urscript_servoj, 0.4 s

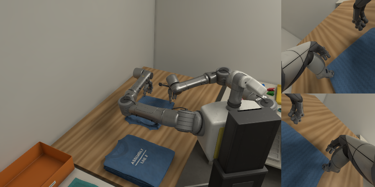R joints 96 12 -84 90 67 -97 125, 614 156 59, -8 4 -100, 89 -46 -9, 49, tips 13 18 134, 25 83 136, 7 83 135, -11 84 131. L joints 60 61 -46 90 85 -68 -6, 729 318 59, -6 6 -100, -72 68 8, 49, tips 13 -18 134, 25 -83 135, 7 -83 136, -11 -84 132. Torso joints 557. Base. Camera -845 618 1073, 83 -13 -54, -16 -99 -1
servoj([1.6733, 0.2100, -1.4605, 1.5749, 1.1777, -1.6890, 2.1735]) # right
rq_move(136) # right
set_thumb([0.013, 0.018, 0.134]) # right
set_index([0.025, 0.083, 0.136]) # right
set_middle([0.007, 0.083, 0.135]) # right
set_ring([-0.011, 0.084, 0.131]) # right
servoj([1.0390, 1.0659, -0.8059, 1.5730, 1.4761, -1.1846, -0.1089]) # left
rq_move(136) # left
set_thumb([0.013, -0.018, 0.134]) # left
set_index([0.025, -0.083, 0.135]) # left
set_middle([0.007, -0.083, 0.136]) # left
set_ring([-0.011, -0.084, 0.132]) # left
set_torso([0.557])
set_base([0.000, 0.000, 0.0000])

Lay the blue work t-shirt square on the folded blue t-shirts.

servoj([1.6680, 0.2056, -1.4648, 1.5712, 1.1719, -1.6860, 2.1745]) # right
set_thumb([0.013, 0.019, 0.134]) # right
servoj([1.0309, 1.0655, -0.8066, 1.5758, 1.4715, -1.1778, -0.1094]) # left
set_thumb([0.014, -0.019, 0.134]) # left
set_base([0.000, 0.000, -0.0003])
